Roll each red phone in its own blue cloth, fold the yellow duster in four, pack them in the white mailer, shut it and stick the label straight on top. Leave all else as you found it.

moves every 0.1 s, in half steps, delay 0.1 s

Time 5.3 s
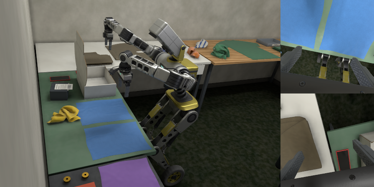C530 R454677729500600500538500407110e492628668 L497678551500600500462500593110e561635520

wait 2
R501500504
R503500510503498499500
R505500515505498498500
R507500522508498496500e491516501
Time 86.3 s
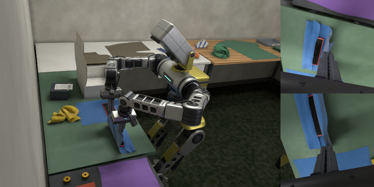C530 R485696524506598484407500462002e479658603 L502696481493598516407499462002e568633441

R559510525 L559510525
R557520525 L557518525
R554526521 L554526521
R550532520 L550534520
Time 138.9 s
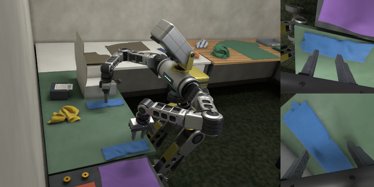C530 R472713581506600500499500400086e490659650 L522702478493598516407500462039e589637435

R505492480499534497500
R505494480501534498500
R506494483500534500495
R506492483498534499500
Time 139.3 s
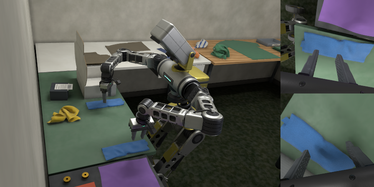C530 R473711577507600498473500404081e489659648 L522702478493598516407500462039e589637435

R504492482498534499497
R505492480501536498500
R505492480501536498500
R504492482500534500500
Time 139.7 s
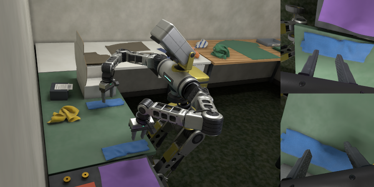C530 R474709573507600496449500414073e488660645 L522702478493598516407500462039e589637435

R504492482498534499496e496492494
R504494482498534499500
R500496483498534499500
R497498484498534499500
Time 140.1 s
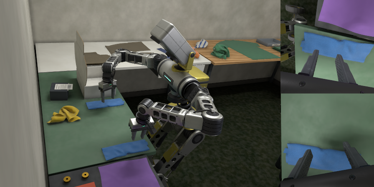C530 R475708569506600493428500431069e486659643 L522702478493598516407500462039e589637435

R495500485496534499496
R493500485494534500500
R493500485494534500500
R495500485496534501500
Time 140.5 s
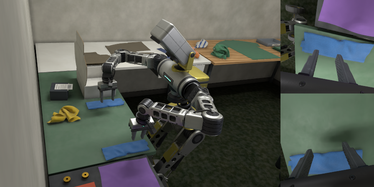C530 R473707566504599489412498452065e486659642 L522702478493598516407500462039e589637435

R493500485496534501496
R493498483496534501500
R493500485496534501500
R493500485496534501500
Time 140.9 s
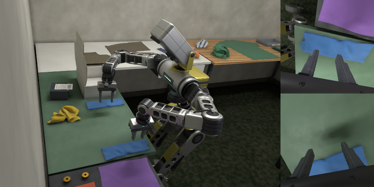C530 R472707562501599485403497476061e485660641 L522702478493598516407500462039e589637435

R493500485494534500496
R493500485494534500500
R492500487496534499500
R493498485496534499500
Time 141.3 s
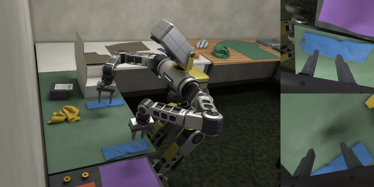C530 R470707559496598482400497502057e485661640 L522702478493598516407500462039e589637435

R493500485496534501496
R492500487496534501500
R492500487496534501500
R493500485496534501500
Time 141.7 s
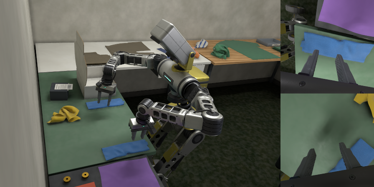C530 R469707556492598480404498528053e484662638 L522702478493598516407500462039e589637435

R493500485494532500497
R490500486494534500500
R487500489496534501500e496498488
R482502491497534503500e496496492
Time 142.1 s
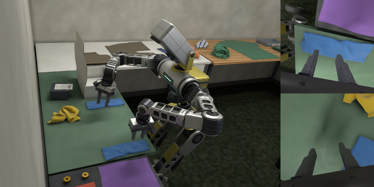C530 R467707553487597479415499552050e484663635 L522702478493598516407500462039e589637435

R474504495495532507495
R466506499495532509500 L500500500
R461508501495532509500
R461508501495534509500
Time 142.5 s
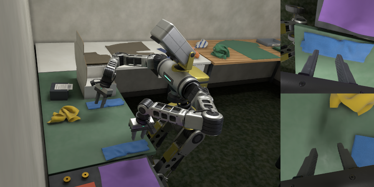C530 R462708552479596480428499569045e483663634 L522702478493598516407500462039e589637435

R461508501494534511496
R461508501494532511500
R461508501495532509500
R461506503495532509500
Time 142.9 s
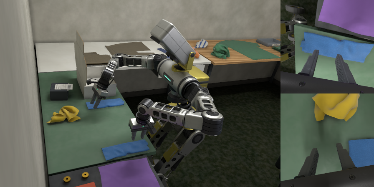C530 R453710552466593484451497587041e483664632 L522702478493598516407500462039e589637435

R459506502496532511496
R461508503496532511500
R463508504495534509500
R462510506495530507500
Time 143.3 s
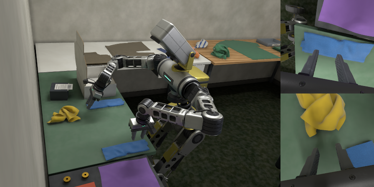C530 R444711552456589490474498596037e482666629 L522702478493598516407500462039e589637435

R459514509497524508500
R458522517498516506500
R458526521
R463524521499502502500
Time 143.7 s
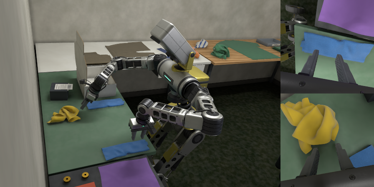C530 R435715555451587496492500600037e482668626 L522702478493598516407500462039e589637435

R476518515
R488510509
R495502502
hold
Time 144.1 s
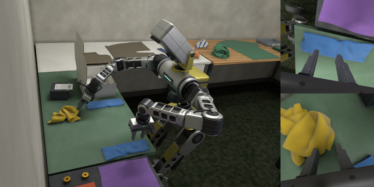C530 R429719558450587497493500600037e483669627 L522702478493598516407500462039e589637435

hold
R500500500500500500496
R499504504500502500500
R495508509500504500494
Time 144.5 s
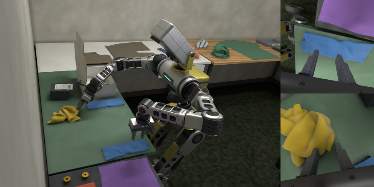C530 R429719558450587497493500600034e483669627 L522702478493598516407500462039e589637435

R488514515500506500500
R485518518500508500500
R486520516500508500500
R488518511
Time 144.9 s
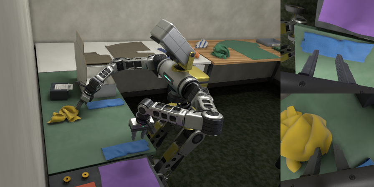C530 R427721561450587499497500600028e483670628 L522702478493598516407500462039e589637435

R489514502500502500500
R491510497500502500497
R492506493500500500497
R493504489
